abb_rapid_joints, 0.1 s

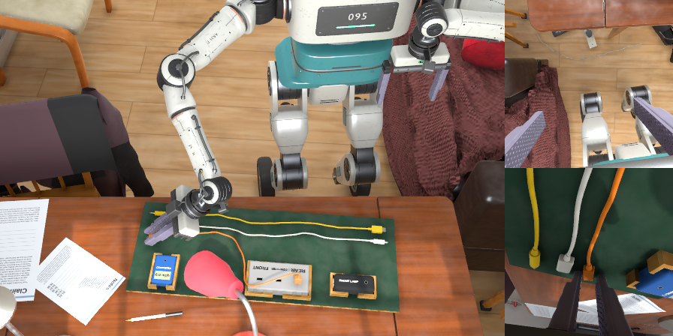R joints 84 50 -112 71 53 -83 -60, 532 -571 776, 3 -70 -71, 100 5 0, 21. L joints 105 38 -78 128 -67 99 -87, 300 120 986, 0 0 -100, 0 -100 0, 128. Torso joints 294. Base. Camera 1251 -366 2113, -56 5 -83, 9 100 0
T_ROB_R: MoveAbsJ [84.1,49.6,-111.7,70.5,52.8,-83.4,-59.7], vmax, fine, tool0;
T_ROB_R: g_MoveTo 20.5;
T_ROB_L: MoveAbsJ [105.2,37.8,-77.9,127.6,-67.1,99.1,-87.0], vmax, fine, tool0;
T_ROB_L: g_MoveTo 128.0;
Set_torso [293.7];
Set_base [0.0,0.0,0.0];

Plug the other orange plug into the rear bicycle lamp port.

T_ROB_R: MoveAbsJ [84.1,49.1,-111.3,71.9,52.8,-84.7,-58.4], vmax, fine, tool0;
Set_base [0.2,0.0,0.0];
